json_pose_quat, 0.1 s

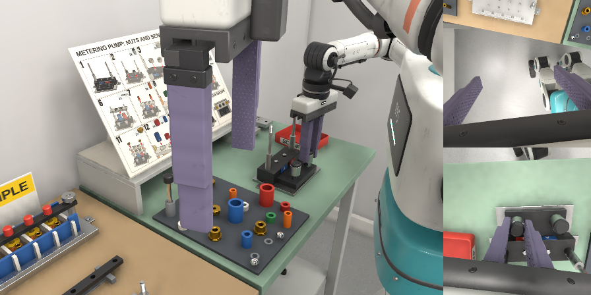R 291 -301 61, 0 0 -100, 49 87 0, 25. L 330 320 366, 0 0 -100, 0 -100 0, 128. Base. Camera 240 609 549, 27 -84 -47, -95 -31 0
{"right": {"position": [0.291, -0.301, 0.061], "rotation": [0.000, -0.254, -0.967, 0.001], "gripper": 0.025}, "left": {"position": [0.330, 0.320, 0.366], "rotation": [0.001, 1.000, -0.001, 0.000], "gripper": 0.128}, "base": [0.000, 0.000, 0.000]}

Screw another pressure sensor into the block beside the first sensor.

{"right": {"position": [0.291, -0.301, 0.059], "rotation": [0.000, -0.392, -0.920, 0.001], "gripper": 0.000}}
